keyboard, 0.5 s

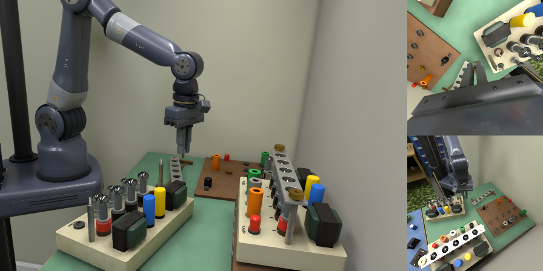R -36 278 786, 0 100 1, -61 1 -79, 9. Base. Camera 1255, 2 29 96, 100 -7 0

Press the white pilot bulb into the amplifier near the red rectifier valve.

> a85 r5 s80 q5 x9
